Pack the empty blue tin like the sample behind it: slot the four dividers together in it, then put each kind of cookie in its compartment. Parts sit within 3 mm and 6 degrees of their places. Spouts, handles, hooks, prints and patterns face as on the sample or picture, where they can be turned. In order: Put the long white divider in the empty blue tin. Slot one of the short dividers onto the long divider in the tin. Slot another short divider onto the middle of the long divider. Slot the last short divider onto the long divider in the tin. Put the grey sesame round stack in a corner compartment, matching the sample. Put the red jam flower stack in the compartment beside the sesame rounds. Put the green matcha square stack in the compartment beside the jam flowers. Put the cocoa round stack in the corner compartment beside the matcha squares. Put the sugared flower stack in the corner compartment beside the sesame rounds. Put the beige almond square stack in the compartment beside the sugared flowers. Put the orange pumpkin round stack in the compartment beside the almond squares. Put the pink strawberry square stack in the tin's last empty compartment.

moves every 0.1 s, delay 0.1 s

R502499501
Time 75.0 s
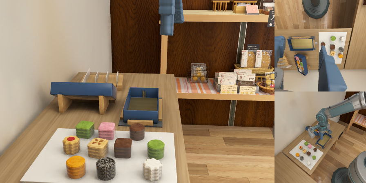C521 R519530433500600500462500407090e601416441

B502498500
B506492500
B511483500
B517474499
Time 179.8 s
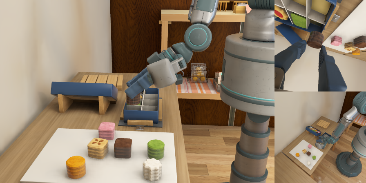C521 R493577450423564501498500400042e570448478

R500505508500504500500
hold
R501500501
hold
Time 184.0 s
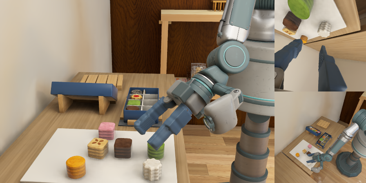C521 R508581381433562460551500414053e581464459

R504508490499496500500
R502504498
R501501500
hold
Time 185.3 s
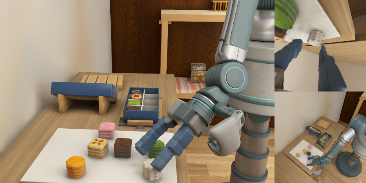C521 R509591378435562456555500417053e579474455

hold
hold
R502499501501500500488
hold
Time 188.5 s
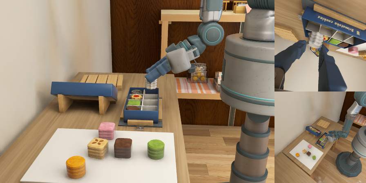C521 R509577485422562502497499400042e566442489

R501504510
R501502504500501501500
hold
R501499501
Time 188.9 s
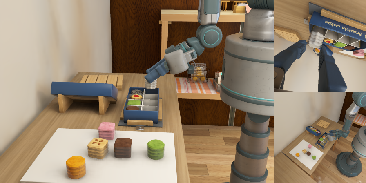C521 R509579491422562505493500400042e563444490

hold
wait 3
R503503500
R503509500500499500500
R502514500
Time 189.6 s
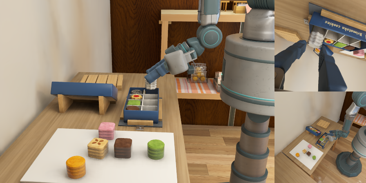C521 R509580491421562506493500400042e563445490

R502515501
R502514501
R502511501
R502506500
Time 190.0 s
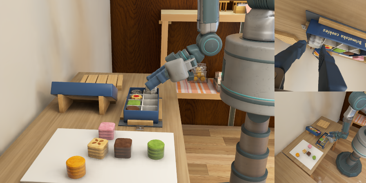C521 R509586491421562505494500400042e559452487

R501501500
hold
hold
R501499501500500501507
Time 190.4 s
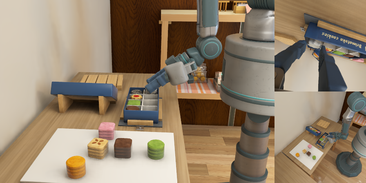C521 R509588491421562505494500400042e558454486

hold
hold
hold
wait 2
R501492499
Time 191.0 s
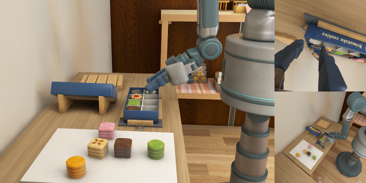C521 R509588491421561505494500400049e558454486

R500485496
R496478488500501500500
R492477478500502500500
R488480468500503500500
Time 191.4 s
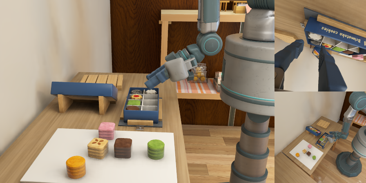C521 R508583489421561505493500400049e561449487

R486487463500503500500
R483493457500503500500
R480496453500504500504
R479498449500504500500
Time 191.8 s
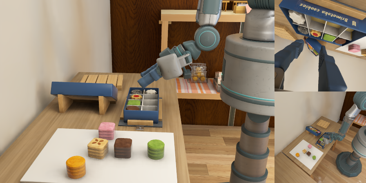C521 R502578473421561509489500401049e568446483

R479499448499504500500
R479499448499504500500
R479499448500504500500
R479499448500504501500
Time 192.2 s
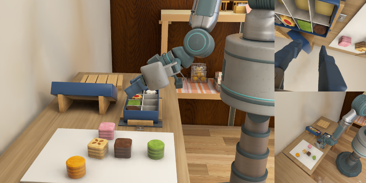C521 R492578451423562514482500402053e570453474

R479499449499504501500
R479499449499504501500
R479499449500503500500
R480500450500503500500
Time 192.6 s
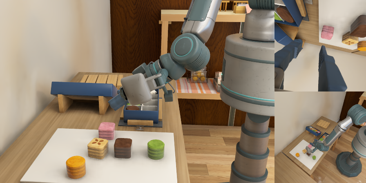C521 R482578429424562520475500403053e569466465

R481501453500503501500
R482505458499503501500
R484508465499503501500
R490509477
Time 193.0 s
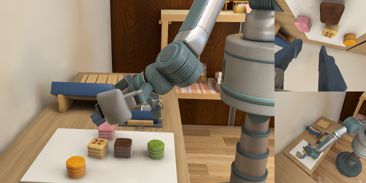C521 R473580409426562524469501405053e568487458

R496509490
R499505498
hold
R501499501500500501500
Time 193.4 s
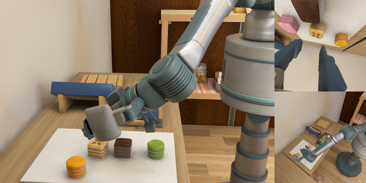C521 R470584402426562525468500405053e568501456

hold
hold
hold
hold
R501498501
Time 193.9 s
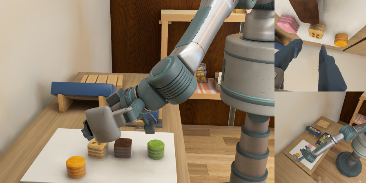C521 R470584402425562525468500405053e568502456

R501501501
R502505502
R503510503
R503513503500499500500
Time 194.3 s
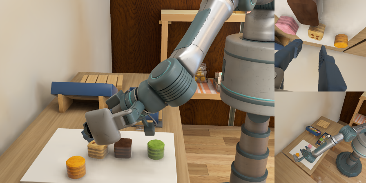C521 R470586402425562525468500405053e568503456

R503513502
R503510502
R502507502
hold
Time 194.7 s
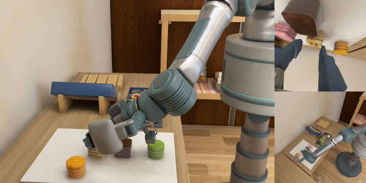C521 R471592402425562525469500405053e568506456

hold
hold
R502498501500500500489
R502498501
hold
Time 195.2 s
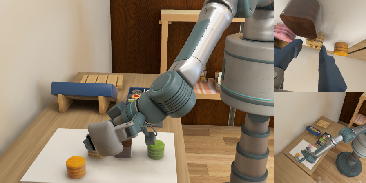C521 R471592403425562525469500405053e568507456

hold
R502494502
R502489502
R502481501
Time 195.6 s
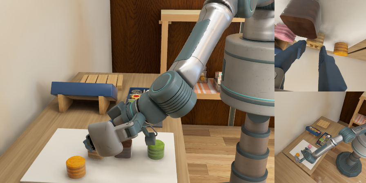C521 R471592403425562525469500405043e568507456

R502473502
R505468508
R509470518500499500500
R515476529500497500500
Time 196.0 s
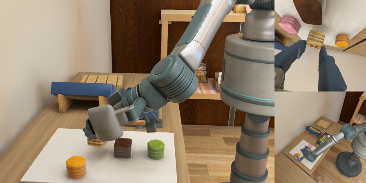C521 R471583404425562524469500405043e568496456

R519484538500497500500
R523491545500497500500
R524496549500496500500
R525498551500496499500
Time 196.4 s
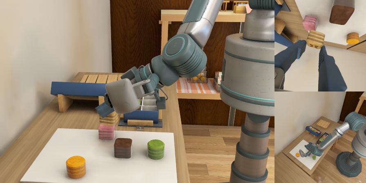C521 R478576418424561520474499403043e570472462

R525499552501496499500
R525499552501496500500
R526500551501496500500
R525500551501497500500
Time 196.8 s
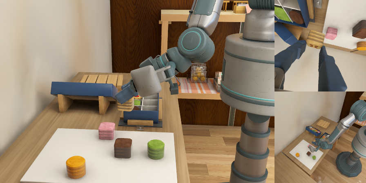C521 R489575439422561514481499402043e571456470

R525499551500497500500
R524499550500497500500
R523500548501496500500
R521501543501497500500
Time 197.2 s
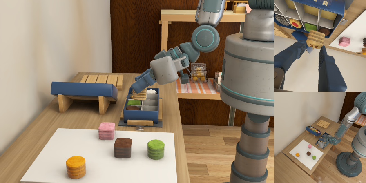C521 R499575460421561510487499401043e572447478

R519503538500497500500
R515504529
R510506519501499499500
R505505510
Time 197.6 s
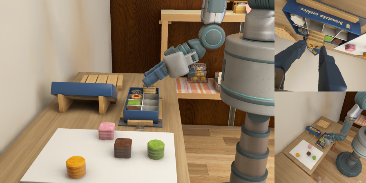C521 R507577476421561506492499400043e569444483

hold
R502500502
R501499501500500501500
hold
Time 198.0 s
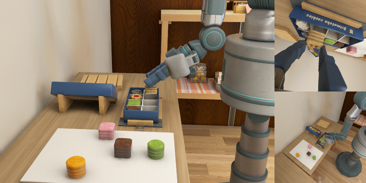C521 R508579478422562506492500400043e568445483

R501498500
hold
hold
hold
R501502500
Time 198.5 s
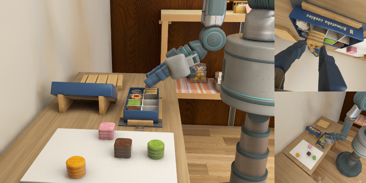C521 R508579478421561506492500400043e568445483

R502506500
R502509499499500499500
R502512500
R502513501500500500500
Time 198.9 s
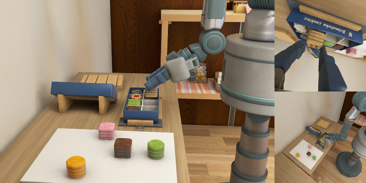C521 R508582478422562505492499400043e567447482

R502513501
R501510500
R501507500
R501504501
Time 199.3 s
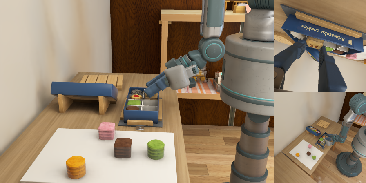C521 R508588478422562506492500400043e564453479

hold
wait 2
R502498501500500500507
hold
hold
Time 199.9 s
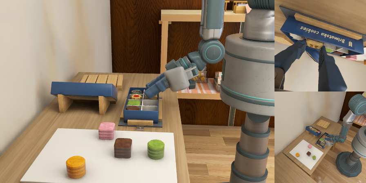C521 R508589478422562506492500400043e564454479

R501499500
hold
hold
hold
R501492500
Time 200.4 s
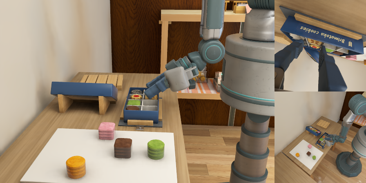C521 R508589478422562506492500400050e564454479

R500486497500499500500
R496479488500498500500
R492477479500497500500
R488480470500495500500
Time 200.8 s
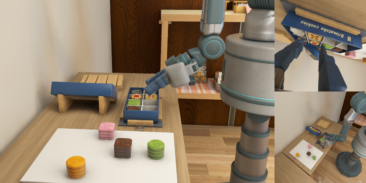C521 R508584476422562505494500400050e566450481

R486486464500494500500
R483492458500493500500
R482496453500492500503
R481498450500491500500
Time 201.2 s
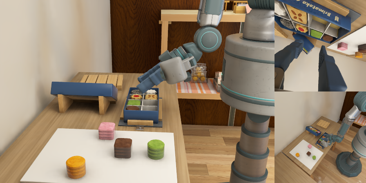C521 R501578461422562499502500400050e570447480

R480498448499491501500
R479498447499491501500
R480499448499491500500
R480499448500491500500
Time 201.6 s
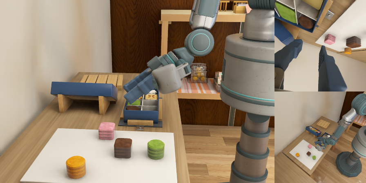C521 R492578439422562489514500401053e569452476

R479499448500491500500
R479499448499491500500
R480498448499491500500
R480499448499490501500
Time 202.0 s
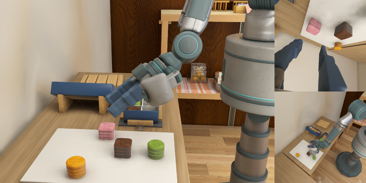C521 R482578417424562480526500403053e567460471

R480499448499490501500
R481500450499491500500
R482501453499492500500
R484505458500493501500
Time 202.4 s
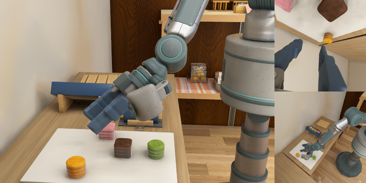C521 R473579395427562470538500408053e564472467

R487508464500493501500
R492510476
R496509489499498500500
R499505498
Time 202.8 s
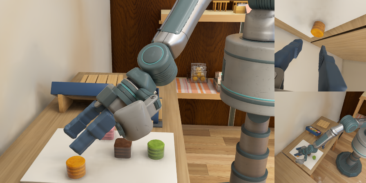C521 R467582380430562464546501411053e562486463

R500501501
hold
hold
R502499502
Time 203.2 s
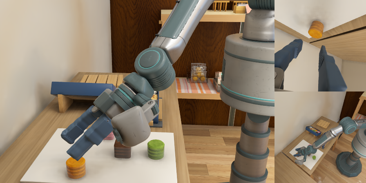C521 R466584379430562463547500411053e561489462

hold
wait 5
R503498503
hold
R502498502
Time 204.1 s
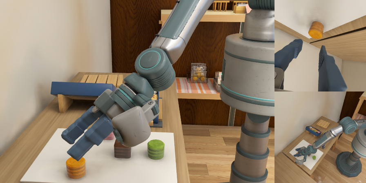C521 R466584379430562463547500412053e561489462

hold
R502500502
R501503503
R501508503
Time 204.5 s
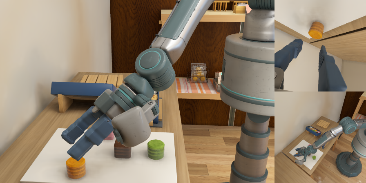C521 R466584379430562463547500411053e561489463

R500512504
R500514504
R500512503
R502509502
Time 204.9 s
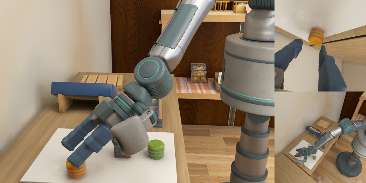C521 R465590380430562463546500411053e561493462

R502504502
hold
hold
R503498502500499501489
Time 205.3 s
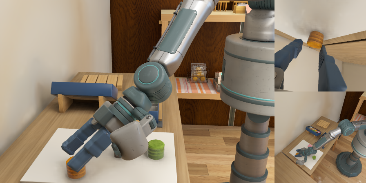C521 R465592380430562463546500411053e560496462

hold
R502498502500500500500
hold
R502497501
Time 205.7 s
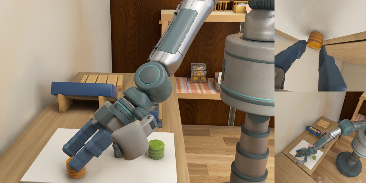C521 R465592380430562463547500412042e560495462

R502492501
R503484502
R505473507500501500500
R508466514500502500500
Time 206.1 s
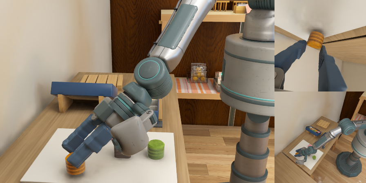C521 R465589380430562463547500412042e560493463

R513467525500504500500
R518475536500507500500
R522485545500509500500
R524492550500509500500
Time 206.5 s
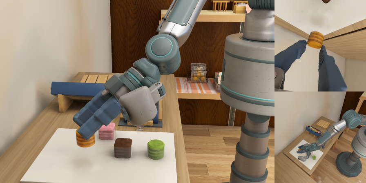C521 R471576391428561468540500409042e563475466

R526497553500510500500
R526499555500511500500
R527500555501511500500
R526500555501511500500
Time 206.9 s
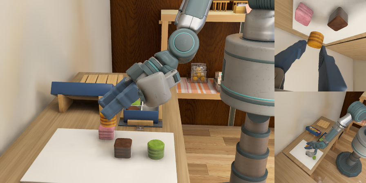C521 R481575413424561478527499404042e567461470

R526499554501511500500
R526499555501510500500
R527499555501510500500
R526500555500511500500
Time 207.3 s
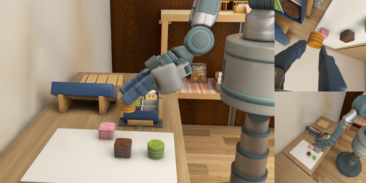C521 R491575432422561487516499401042e571452474

R525500552500511500500
R524501549501510500500
R522502544501509500500
R519504538501508500500
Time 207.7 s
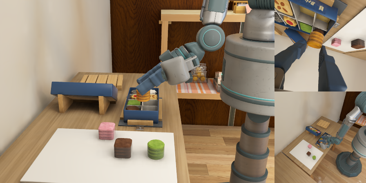C521 R503576456421561499500499400042e573446478

R513506526501506500500
R508506515
R504504507
R502501504
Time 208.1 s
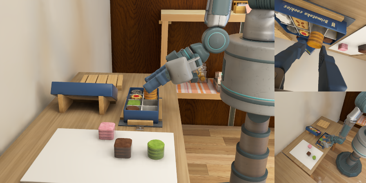C521 R507578465421562505494499400042e573446478

R502500502500501500500
hold
R501499501
hold
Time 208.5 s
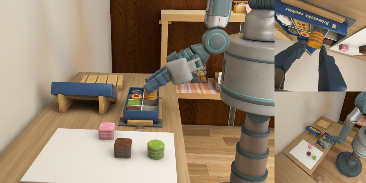C521 R508579465421562505493499400042e572447478

hold
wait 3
R501498499
hold
hold
